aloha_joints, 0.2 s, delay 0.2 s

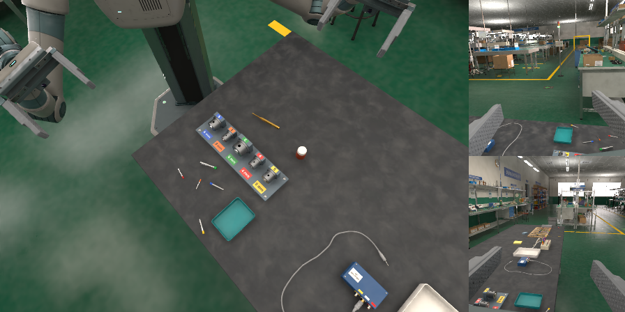R joints 40 20 -13 140 -129 74 21, 573 -49 364, 65 76 -7, 75 -65 -14, 128. L joints -12 51 66 112 -63 75 -27, 435 560 365, 82 -57 -7, -56 -82 8, 128. Torso joints 653. Camera 891 339 793, -40 -7 -91, 1 100 -8
[-0.211, 0.896, 1.157, 1.953, -1.097, 1.304, -0.479, 1.00, 0.690, 0.343, -0.225, 2.444, -2.252, 1.297, 0.360, 1.00, 0.653]

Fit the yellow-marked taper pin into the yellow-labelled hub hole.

[-0.193, 0.877, 1.004, 2.037, -1.215, 1.208, -0.536, 1.00, 0.691, 0.344, -0.226, 2.443, -2.251, 1.298, 0.360, 1.00, 0.653]
